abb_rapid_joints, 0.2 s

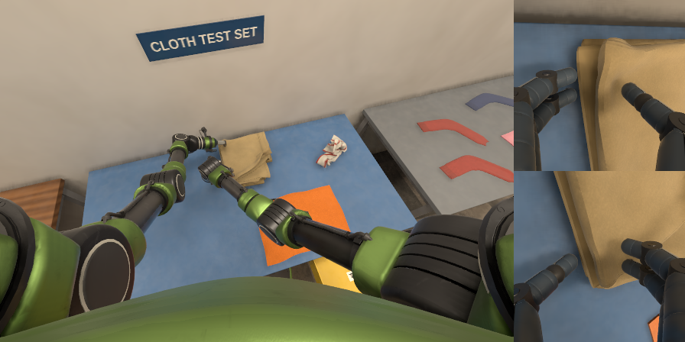R joints -47 29 51 1 -57 120, 538 158 871, 40 -37 -84, 8 -90 43, 44, tips 0 -31 145, 12 30 147, -12 30 147. L joints 13 35 31 72 -70 46, 712 206 871, 43 -31 -85, 7 -93 37, 45, tips 0 32 146, 12 -30 147, -12 -31 147. Torso joints 758. Base. Head 0 62. Camera 100 2 1744, 47 0 -88, 0 -100 0
T_ROB_R: MoveAbsJ [-46.9,28.9,50.6,0.9,-56.6,119.9], vmax, fine, tool0;
T_ROB_R: g_MoveTo 44.2;
T_ROB_R: Set_thumb [0.0,-31.1,145.3];
T_ROB_R: Set_index [11.5,30.0,146.7];
T_ROB_R: Set_middle [-11.5,30.4,146.6];
T_ROB_L: MoveAbsJ [12.6,34.8,30.7,71.5,-70.1,46.3], vmax, fine, tool0;
T_ROB_L: g_MoveTo 44.9;
T_ROB_L: Set_thumb [0.0,31.5,145.5];
T_ROB_L: Set_index [11.5,-30.5,146.7];
T_ROB_L: Set_middle [-11.5,-30.5,146.8];
Set_torso [757.8];
Set_base [0.0,0.0,0.0];
Set_head [0.0,61.9];

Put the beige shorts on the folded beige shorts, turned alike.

T_ROB_R: MoveAbsJ [-47.8,28.9,53.4,0.4,-59.4,121.0], vmax, fine, tool0;
T_ROB_R: g_MoveTo 44.5;
T_ROB_R: Set_thumb [0.0,-30.5,145.2];
T_ROB_R: Set_index [11.5,29.5,146.7];
T_ROB_R: Set_middle [-11.5,31.0,146.5];
T_ROB_L: MoveAbsJ [13.6,30.9,40.5,69.4,-73.0,51.9], vmax, fine, tool0;
T_ROB_L: g_MoveTo 45.3;
T_ROB_L: Set_thumb [0.0,32.1,145.5];
T_ROB_L: Set_index [11.5,-30.8,146.7];
T_ROB_L: Set_middle [-11.5,-30.8,146.8];
Set_head [-0.1,61.9];
